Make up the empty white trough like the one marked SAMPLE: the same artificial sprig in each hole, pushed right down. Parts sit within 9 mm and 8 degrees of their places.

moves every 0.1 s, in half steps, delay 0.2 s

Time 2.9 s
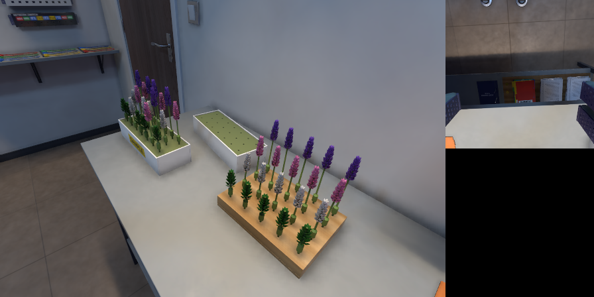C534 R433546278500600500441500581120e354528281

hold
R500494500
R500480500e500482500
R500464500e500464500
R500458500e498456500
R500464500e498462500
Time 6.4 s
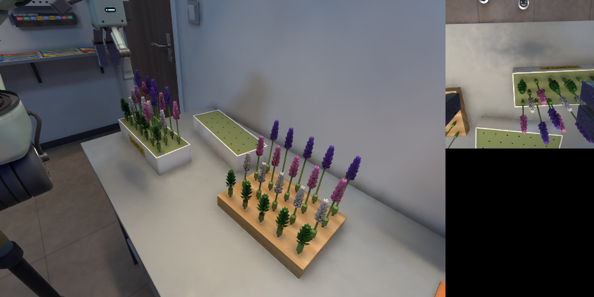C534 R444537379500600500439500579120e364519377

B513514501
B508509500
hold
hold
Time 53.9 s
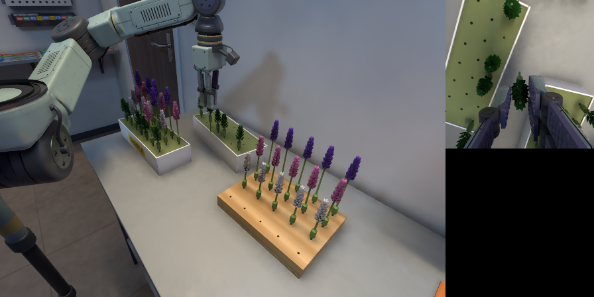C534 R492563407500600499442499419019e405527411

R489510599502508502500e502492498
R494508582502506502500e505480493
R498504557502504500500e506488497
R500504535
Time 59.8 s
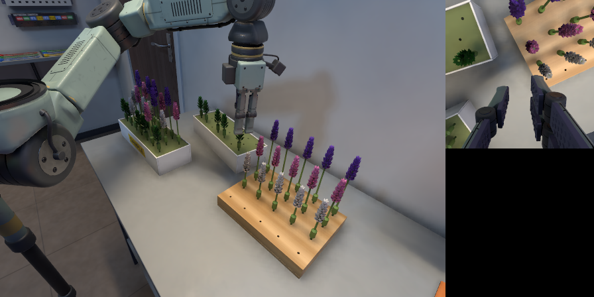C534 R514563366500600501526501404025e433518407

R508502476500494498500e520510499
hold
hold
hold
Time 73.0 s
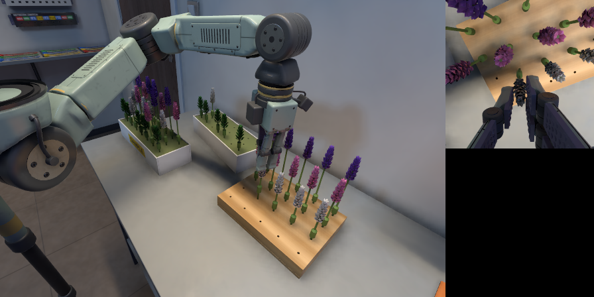C534 R526573349500600500533500406014e453523403

R473446541
R460454562
R450466578
R446478586e428516529
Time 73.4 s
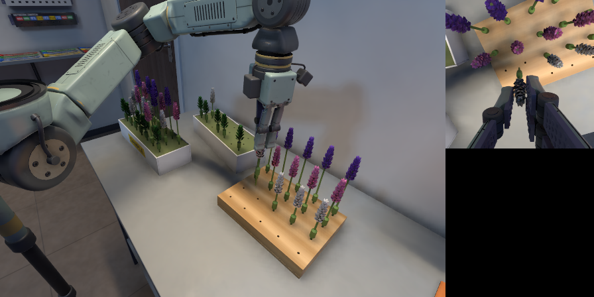C534 R523561354500600500533500406014e448519403

R445486591
R447492590
R447496592
R445498595
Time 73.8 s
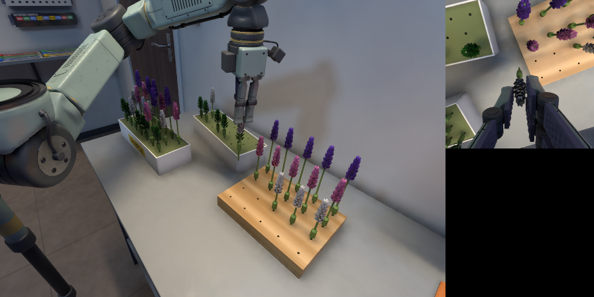C534 R512556371501600499533499406014e433521408

R447498594e423498501
R452500598e426492496
R456500599
R462504600
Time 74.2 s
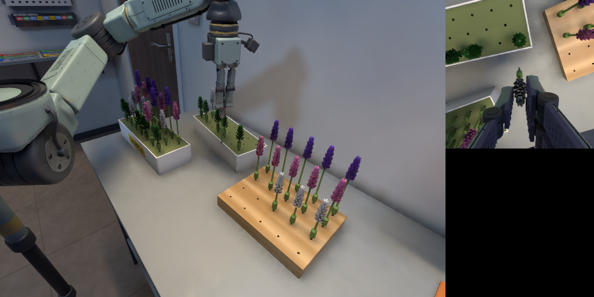C534 R502555387500600499533499406014e418524411

R471506602e462494492
R481506601e476484490
R494506592
R507508576
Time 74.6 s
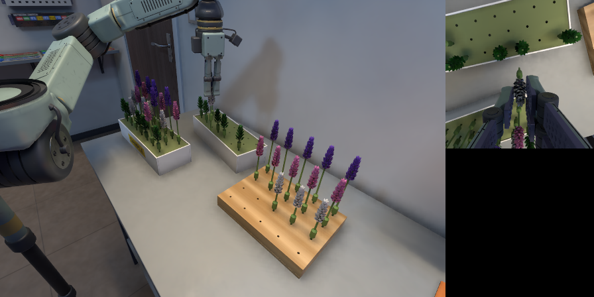C534 R492556410500600499533499406014e407525410

R513506551
R511504529
R506500513
hold
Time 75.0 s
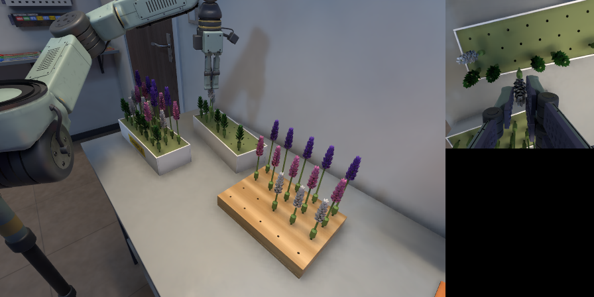C534 R492557426500600499533499406014e408525410

hold
hold
hold
R502514500
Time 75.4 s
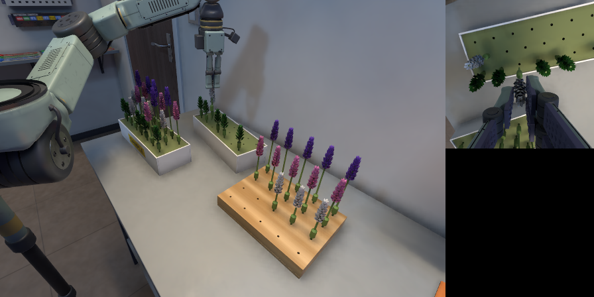C534 R493557428500600500533500406014e409525410

R504528499
R504532501
R500526502
R500522500
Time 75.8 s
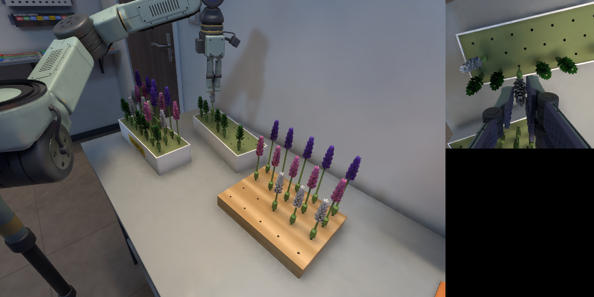C534 R493561428500600500533500406014e409526411

R500522500
R500514500
hold
hold
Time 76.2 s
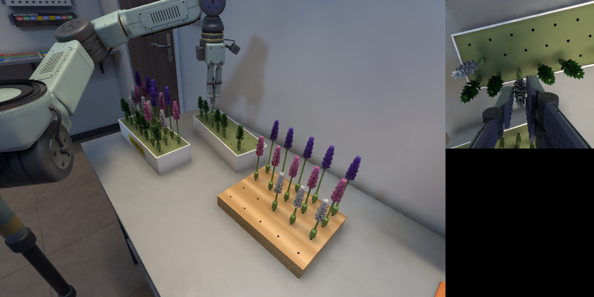C534 R493565428500600500533500406014e408528412

hold
R500512500
R500524500
R500528500
R500522500
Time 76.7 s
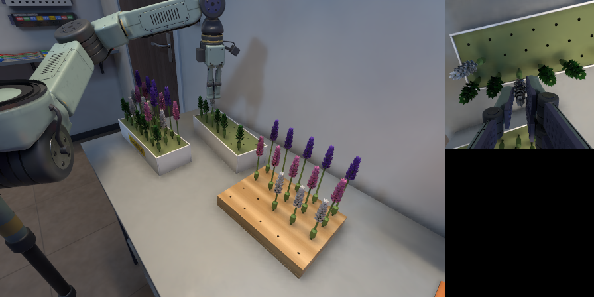C534 R493567428500600500533500406014e408529412

hold
R500504500
hold
hold
R500504500500500500509
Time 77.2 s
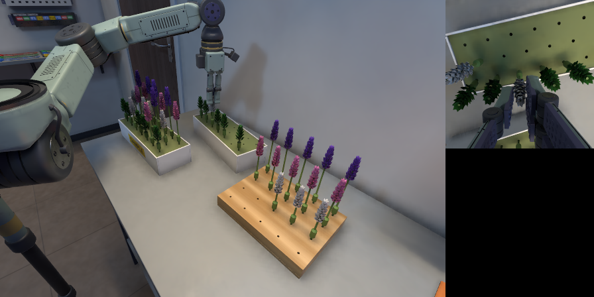C534 R493570428500600500533500406014e407531412

hold
hold
hold
R500492500
R502480500
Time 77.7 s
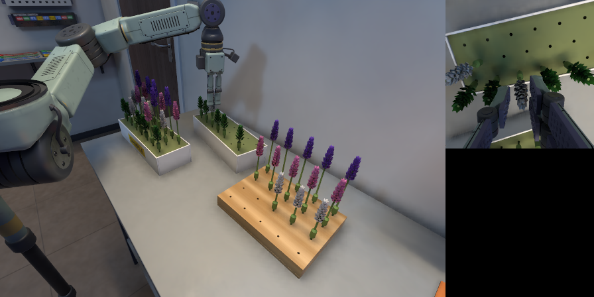C534 R493571428500600500533500406022e407531412

R502464500
R500452500
R503444491
R509438480
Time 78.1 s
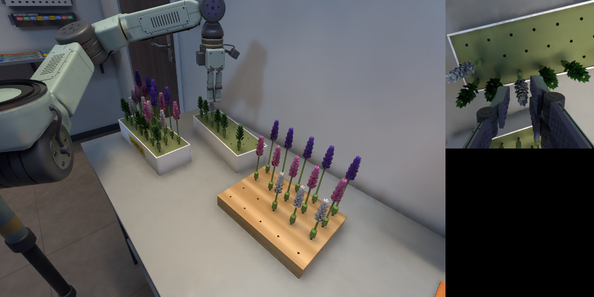C534 R493567428500600500533500406023e407529412

R519444456
R531458430
R541478408500502500503
R547492398
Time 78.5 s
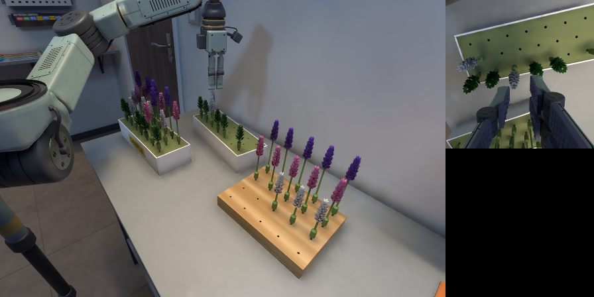C534 R495555424500600500533500406023e410523410

R547504396
R547510395
R547514396
R547516395
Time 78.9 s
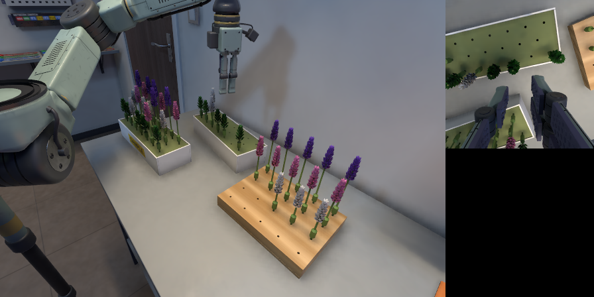C534 R505553404500600500532500405026e418518408

R547518395
R545518397e567498488
R547518396e582518492
R547518398e585520487
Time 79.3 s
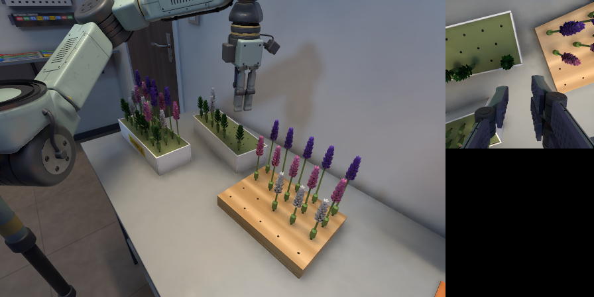C534 R514556382500600500532500405026e430515406

R547520398e581506476
R545520397e577494466
R544518401e580506468
R540516412e580524472
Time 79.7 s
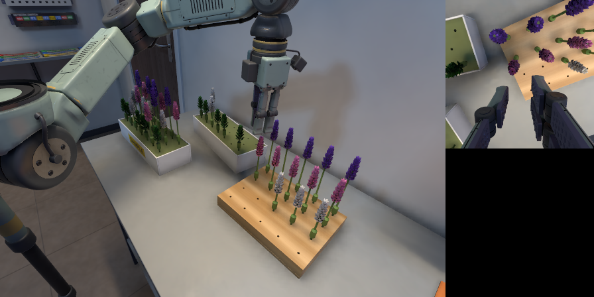C534 R524560361500600500532500405026e446517403

R531514432e563524477
R521510456
R510504476
hold
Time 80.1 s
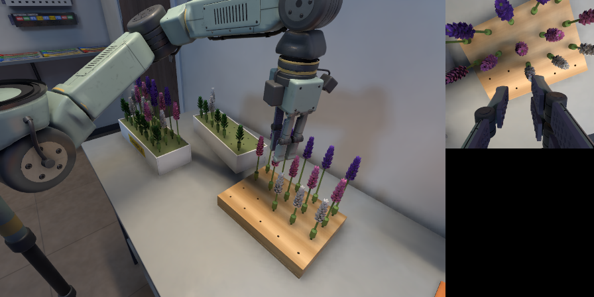C534 R532563343500600500532500405026e462520397

hold
R500500500
hold
R500504500
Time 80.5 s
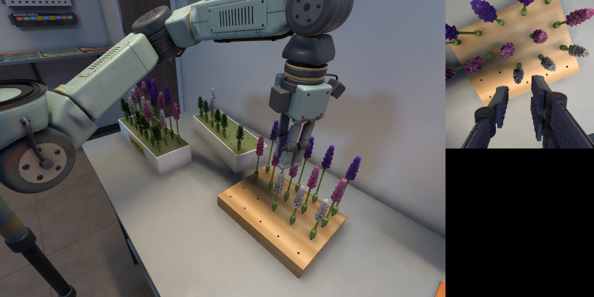C534 R534564340500600500532500405026e464520395

R500512502
R500524502
R500540500
R500548500
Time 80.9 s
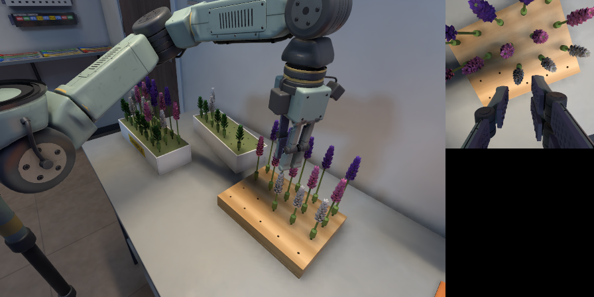C534 R534565340500600500532500405026e464521396

R500552500
R500544500
R500532500
R500516500
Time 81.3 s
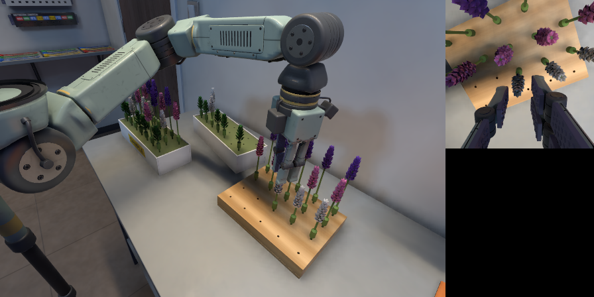C534 R534575340500600500532500405026e465524397

hold
R500502502
R500500500500498500485
R500500500
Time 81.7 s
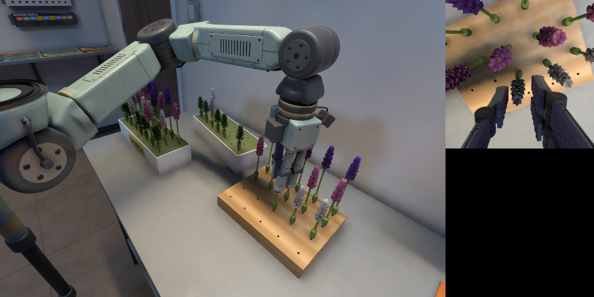C534 R534578340500600500532500405026e465526398

hold
hold
hold
hold
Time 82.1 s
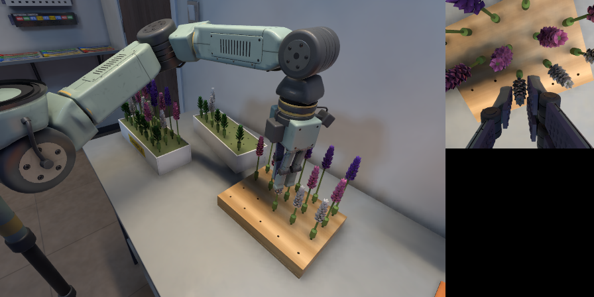C534 R534578340500600500533500406016e465526398

hold
hold
R500488500
R500474500
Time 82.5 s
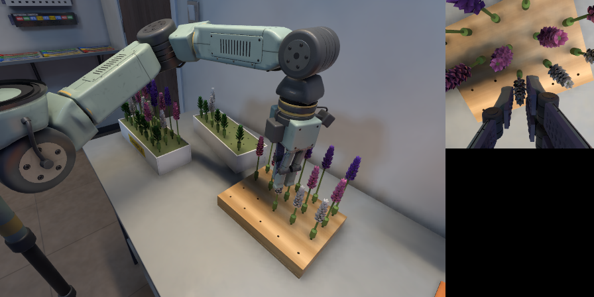C534 R534578340500600500533500406014e465526398

R500458500
R498446502
R492436510
R480434524
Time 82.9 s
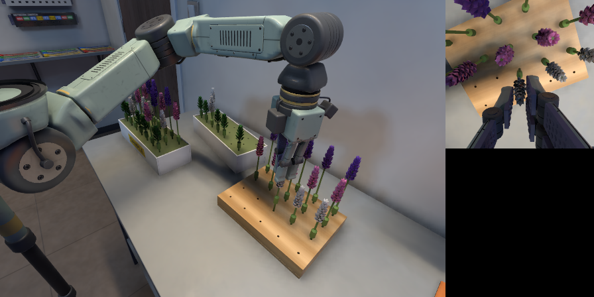C534 R534572340500600500533500406014e464524397

R462436549
R449444572
R447458590e427504537
R452470600
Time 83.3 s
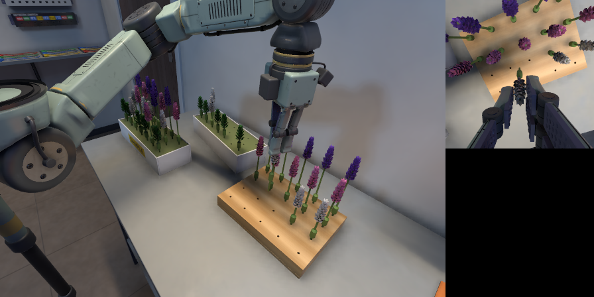C534 R528559347501600500533500406014e459519398

R470480609
R489484613
R507492612
R516496617
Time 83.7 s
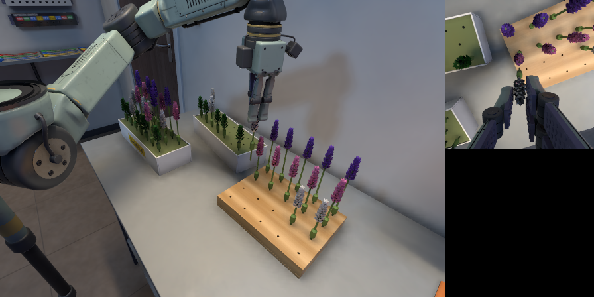C534 R520553368501600499533499406014e444520405

R512500618
R502504617
R481510615e463502510
R464514610e447492509
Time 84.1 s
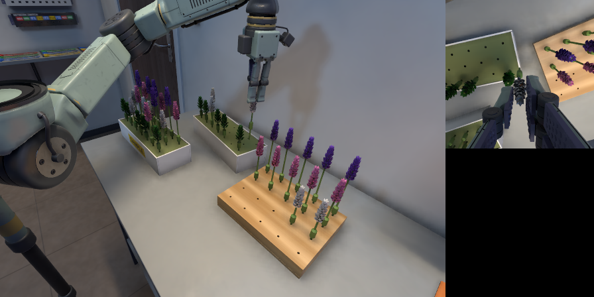C534 R522552392500600499533499406014e439523408

R447514607
R441516595
R442518585
R449514572
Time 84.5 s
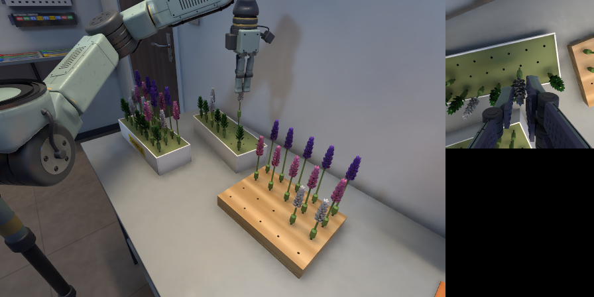C534 R513554414500600499533499406014e430523410

R462510549
R475506531
hold
hold
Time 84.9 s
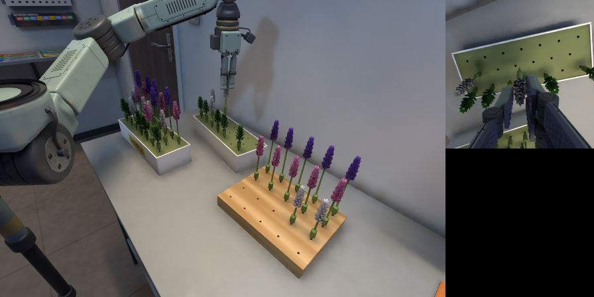C534 R504557427500600500533499406014e420526412

R500500500
hold
R500502500
R502514500
R502526502
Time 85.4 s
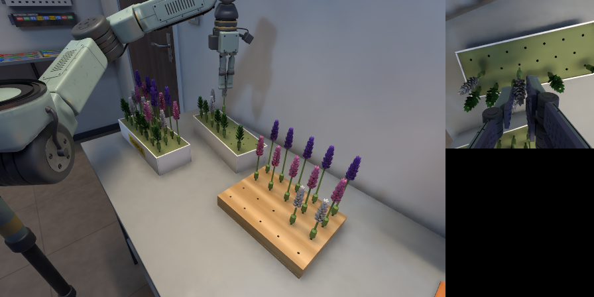C534 R503557428500600500533500406014e419527412

R500530502
R500526500
R500522500
R500522500e494498499
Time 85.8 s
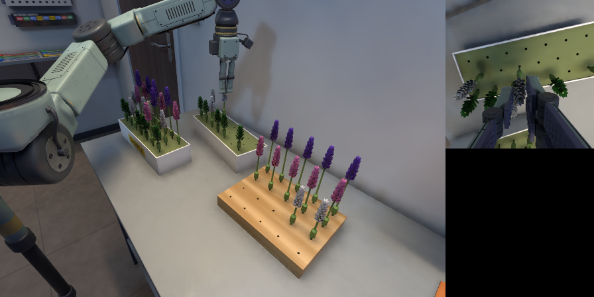C534 R503561428500600500533500406014e419529413

R500514500
hold
hold
hold
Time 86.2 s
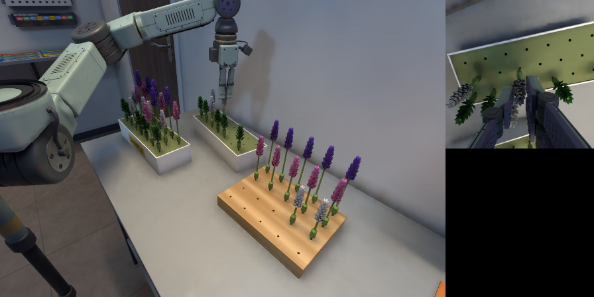C534 R503566428500600500533500406014e417529413

R500512500
R500524500
R500528500
R500522500
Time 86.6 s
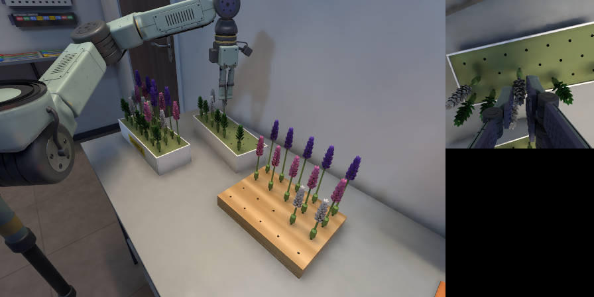C534 R503566428500600500533500406014e417529413

R500512500
hold
hold
R500502500500500500510
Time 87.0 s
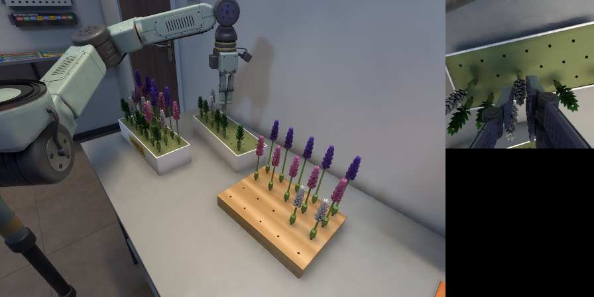C534 R503570428500600500533500406014e416531413

R500502500500500500509
hold
hold
R500500500
hold
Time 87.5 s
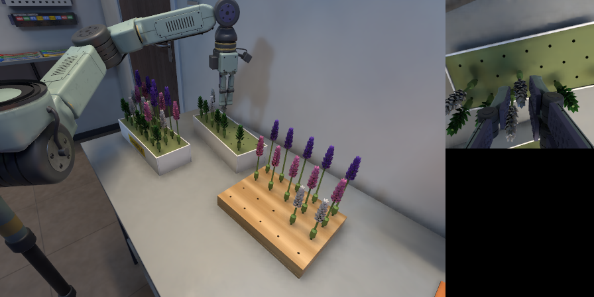C534 R503571428500600500533500406023e416532413

R500494500
R500480500
R500464500
R500452500
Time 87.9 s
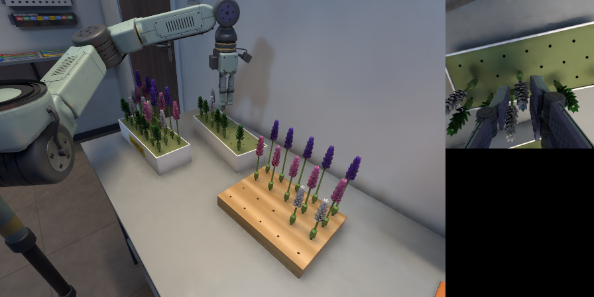C534 R503571428500600500533500406023e416531413

R503444493
R509438480
R517442457
R525454431
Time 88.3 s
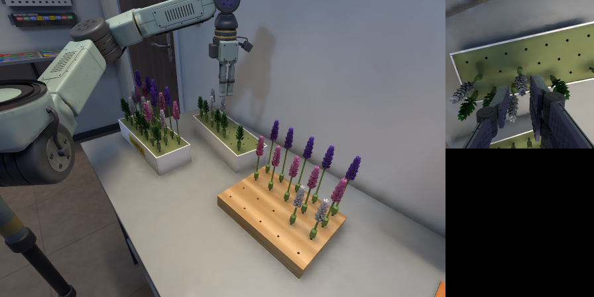C534 R503561428500600500533500406023e418527412

R533470409500502502503
R538486400500500502503
R541498396
R540504394
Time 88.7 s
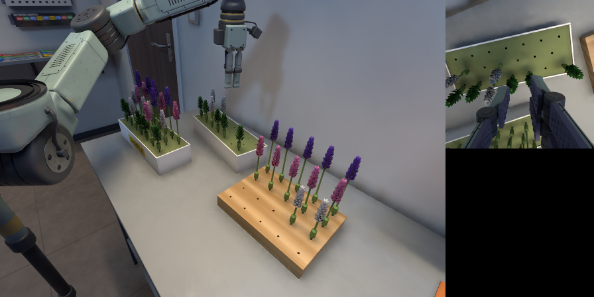C534 R508552415500600500533500406024e423521409

R540508394
R539510394
R539512396
R539514396
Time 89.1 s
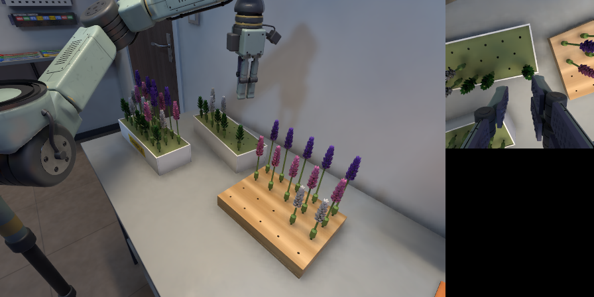C534 R517552393499600501533501406026e431517407

R541516396
R542516399e565500479
R541518398e578524482
R541522398e579526478
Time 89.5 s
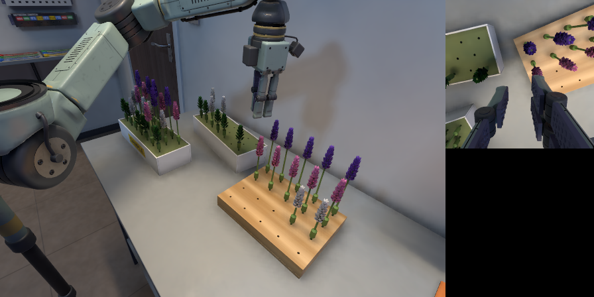C534 R525555372499600501533501406026e443515403

R542524399
R543522397
R539522406
R534520417
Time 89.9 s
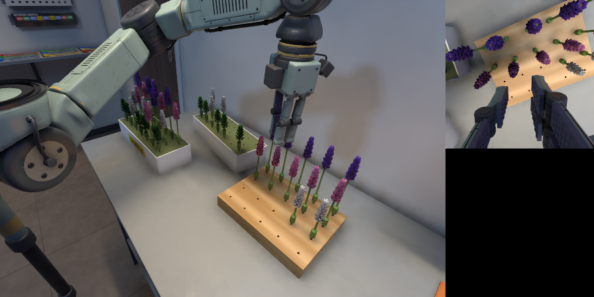C534 R533558353499600500533501406026e459518397

R528516436
R518510460
R508506478
R503502491
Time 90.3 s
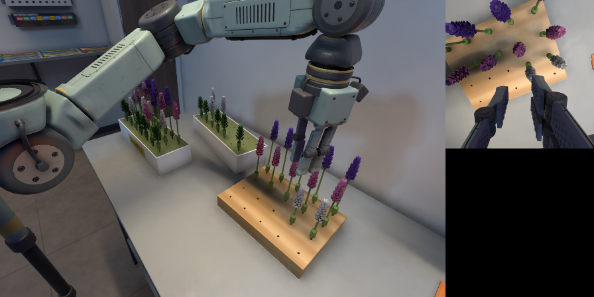C534 R541563334499600501533501406026e471517388

hold
hold
R500506502
R500516502
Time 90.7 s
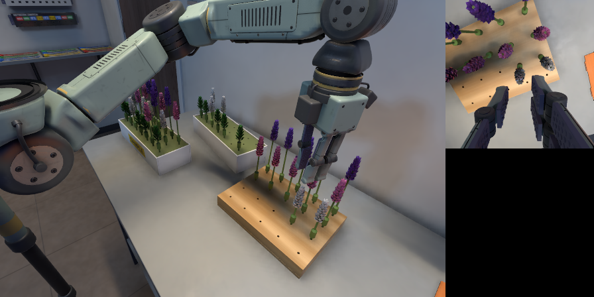C534 R542564331500600500533500406026e473517387

R500532502
R500546500
R500552500
R500550500
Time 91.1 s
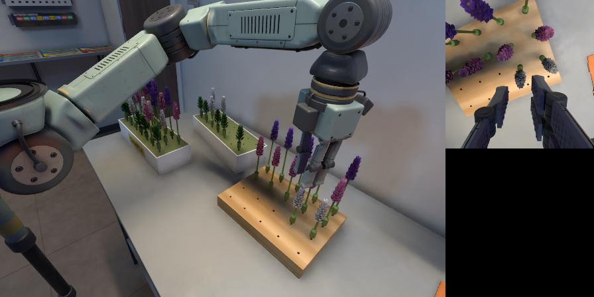C534 R542568331500600500533500406026e473519388

R500538500
R500524500
hold
hold
